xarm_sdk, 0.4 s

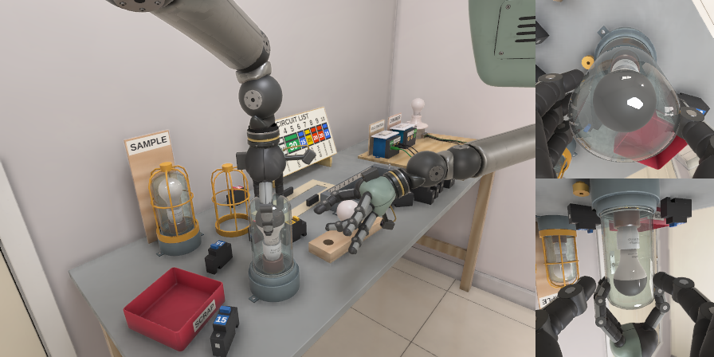R 345 115 148, 61 71 -35, -76 65 -1, 54, tips 0 -37 145, 23 99 132, 0 35 146, -23 103 129. L 422 214 179, 1 -1 -100, -61 79 -1, 82, tips 0 50 145, 23 -44 147, 0 -49 146, -23 -42 147. Base. Camera 34 656 494, 61 -70 -38, -77 -63 -6
right.set_servo_cartesian([344.6, 115.0, 147.9, -178.1, 69.8, -128.5])
right.set_gripper_position(361)
right.move_thumb(0.0, -36.7, 144.8)
right.move_index(23.0, 99.4, 132.0)
right.move_middle(0.0, 34.5, 146.5)
right.move_ring(-23.0, 102.5, 129.0)
left.set_servo_cartesian([422.0, 214.5, 178.6, -179.5, 0.1, -142.2])
left.set_gripper_position(552)
left.move_thumb(0.0, 50.1, 144.8)
left.move_index(23.0, -44.3, 146.6)
left.move_middle(0.0, -49.4, 146.4)
left.move_ring(-23.0, -42.4, 146.6)
base.move(0.0, 0.0, 0.0)

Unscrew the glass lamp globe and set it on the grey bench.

right.set_servo_cartesian([344.8, 114.8, 147.9, -178.1, 69.8, -128.4])
right.set_gripper_position(363)
right.move_thumb(0.0, -36.4, 144.8)
right.move_index(23.0, 102.8, 128.9)
right.move_middle(0.0, 34.9, 146.5)
right.move_ring(-23.0, 102.6, 128.9)
left.set_servo_cartesian([419.5, 214.7, 179.0, -179.7, 0.2, -95.6])
left.set_gripper_position(564)
left.move_thumb(0.0, 51.2, 144.7)
left.move_index(23.0, -45.7, 146.8)
left.move_middle(0.0, -50.8, 146.5)
left.move_ring(-23.0, -42.8, 145.8)
base.move(-0.2, 0.1, 0.0)
